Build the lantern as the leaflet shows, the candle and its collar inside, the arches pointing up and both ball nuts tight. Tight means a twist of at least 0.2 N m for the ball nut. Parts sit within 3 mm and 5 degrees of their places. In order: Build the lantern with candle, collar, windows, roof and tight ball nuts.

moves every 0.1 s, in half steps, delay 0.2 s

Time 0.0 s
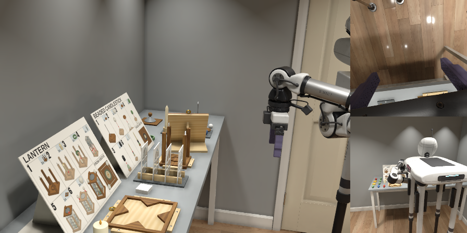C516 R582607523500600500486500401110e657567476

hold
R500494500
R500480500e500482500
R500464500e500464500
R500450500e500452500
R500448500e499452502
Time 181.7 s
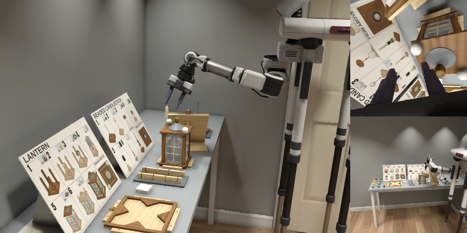C516 R497604651452586481585540467044e605575625

R502486501496492517500
R502496501498498506500
hold
hold
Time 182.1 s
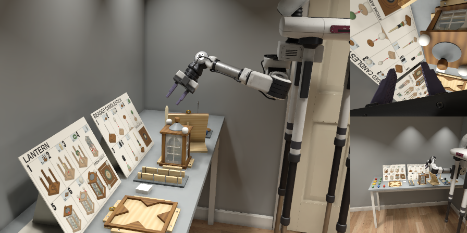C516 R498600651441577474581552472044e609576623

hold
hold
hold
hold
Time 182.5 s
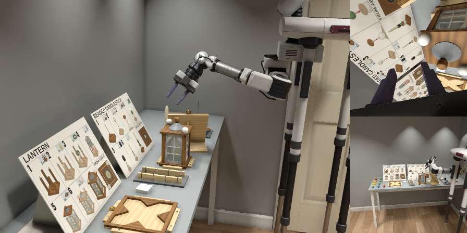C516 R498600651441577474581552472044e610576623

hold
hold
hold
hold
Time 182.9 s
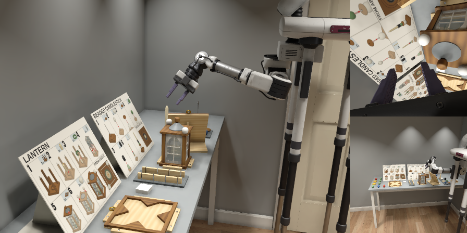C516 R498600651441577474581552472044e610576623

done
